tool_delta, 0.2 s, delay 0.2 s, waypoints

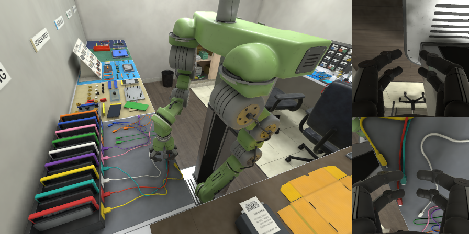R -33 635 470, 0 100 4, -98 0 -17, 20, tips 18 -18 131, 18 18 131, -18 18 131, -18 -18 131. L 240 1034 402, 25 96 10, -35 0 94, 30, tips 18 23 147, 18 -23 147, -18 -23 147, -18 23 147. Base. Camera 1495, 3 63 78, 100 -4 0

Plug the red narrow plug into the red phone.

R499500500500500500499t500500501i500500500m500500500r500500500 L500499500500501500501t500500499i500500500m500500500r500500501 B482473500
